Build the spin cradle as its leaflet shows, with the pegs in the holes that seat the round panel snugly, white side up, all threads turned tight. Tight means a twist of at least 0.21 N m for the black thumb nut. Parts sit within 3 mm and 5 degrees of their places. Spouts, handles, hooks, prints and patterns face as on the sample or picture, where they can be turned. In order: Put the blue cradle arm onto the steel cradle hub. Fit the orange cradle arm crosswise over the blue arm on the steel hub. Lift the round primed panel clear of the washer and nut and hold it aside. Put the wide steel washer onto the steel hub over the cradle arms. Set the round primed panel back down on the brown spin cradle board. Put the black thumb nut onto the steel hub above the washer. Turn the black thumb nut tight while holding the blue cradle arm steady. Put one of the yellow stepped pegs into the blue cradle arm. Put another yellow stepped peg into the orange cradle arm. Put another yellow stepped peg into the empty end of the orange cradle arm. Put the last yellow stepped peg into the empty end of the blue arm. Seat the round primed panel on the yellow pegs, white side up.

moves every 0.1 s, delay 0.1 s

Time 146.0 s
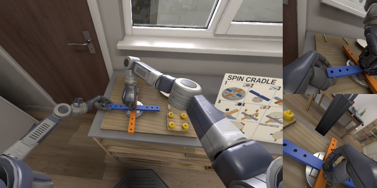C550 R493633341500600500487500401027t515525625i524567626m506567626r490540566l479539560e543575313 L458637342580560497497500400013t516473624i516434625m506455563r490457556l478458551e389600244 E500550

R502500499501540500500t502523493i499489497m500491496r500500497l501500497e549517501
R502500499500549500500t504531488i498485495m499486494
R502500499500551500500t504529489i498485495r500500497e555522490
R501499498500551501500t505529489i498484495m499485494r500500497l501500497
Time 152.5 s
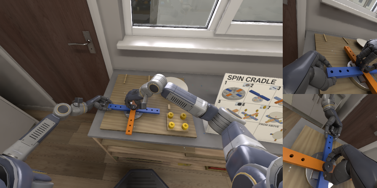C550 R492632338500600500406500535028t515525624i524568625m506568625r490540566l479539559e585598297 L458637342580560497496500400013t515473624i516434625m506455563r490457556l478458551e389600244 E500550

Rt503530490i498485496m500486495l500500497
Rr500500497
Ri498485496m499487495r500500497l501501497
Rr500500497
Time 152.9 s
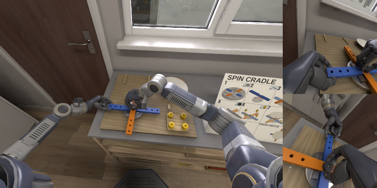C550 R492633338500600500406500535024t514527624i524566625m506566625r490540562l479539556e585598297 L458637342580560497496500400013t515473624i516434625m506455563r490457556l478458551e389600244 E500550

Rt504528490r500500497l501501498
Rr500500497l500500498
R501500499500503500500
R501500499500516500500r500501498l500500498
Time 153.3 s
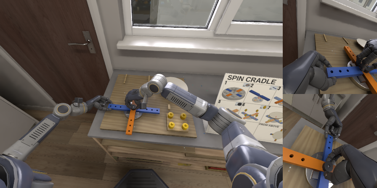C550 R492632338500600500406500535023t514527624i524566625m505565625r490540559l479540554e585598297 L458637342580560497496500400013t515473624i516434625m506455563r490457556l478458551e389600244 E500550

R501500499500530500500
R501500499500536500500e493508497
R501500500500537500500t510528490r499501499l500501499
R502500500500535500500
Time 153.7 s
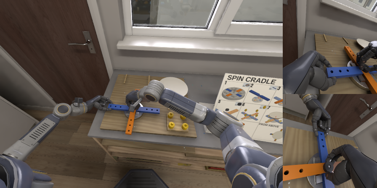C550 R492633338500600500435500576022t507528623i524564625m506567625r490541557l479540552e582602295 L458637342580560497496500400013t515473624i516434625m506455563r490457556l478458551e389600244 E500550

R502499501501532499500t515528490i497489496m500485494r499501499
R503499501501527499500
R504499501500522500500t519528490m499483493r500501499l500501499e485501505
R504499501500513500500t521528490
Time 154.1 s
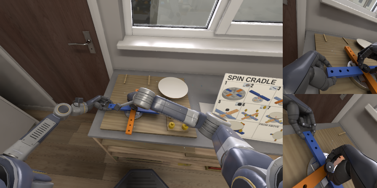C550 R492633338499600500465499594021t504529623i524562625m507568625r490542557l478541551e576605296 L458637342580560497496500400013t516472624i516433625m506455563r490457556l478458551e389600244 E500550

hold
R504499501500503499500t522529489r500501500
Rt523529489
hold
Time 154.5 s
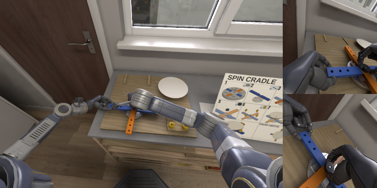C550 R492632338500600500471500596021t505529623i524562625m506568625r490543556l478542551e574604297 L458637342580560497496500400013t516472624i516433625m506455563r490457556l478458551e389600244 E500550

R503499501500501500500t516523493i498493497m499487495
R503499501500498500500t506508499i499497499m500495499
R503499501500494500500t499499500i500501500m500501500 Lt503486496i501515495
R503499501500492499500t499498500i500502500m500502500 Lt501495499i500505499
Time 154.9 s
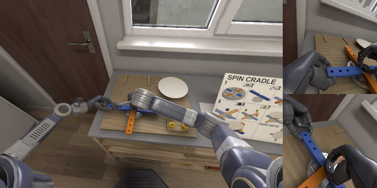C550 R492632338499600500466499594023t505527623i525563625m506568626r490543556l478542551e575604296 L458637342580560497496500400013t516472624i516433625m506455563r490457556l478458551e389600244 E500550

R502500500500491499500t500497500i500503500m500503500 L500498499t500501500i500499500
R502500500500491500500t500496500i500504500m500504500 L500497500t500502500i501498500
R502500500500492500500t505492500i500510500m500506500r500498504l500498504 Lt500503500i500497500
R501499499500495500500t507494501i499509501m500504500r500499504l500499503 L501498499t500504500i500496500
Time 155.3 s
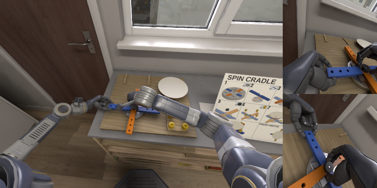C550 R493632338500600500456500590031t505524623i525567625m506572626r490543556l478542551e577604296 L458637342580560497497500400017t515475624i516431625m506455563r490457556l478458551e389600244 E500550

R500499499500497500500t508496501m500502500r500497505l501498506 Lt500507500i499493500m500501505r500502504l501502503
Rr500499505l500500503 Li500495500m500502507l500501503
Rt503500500i499500500r500499505l500500503 Li500497500m500501509r500502507l501502505
Rr500501503l500500502 Lt500502500m500500506r500500504l500501503
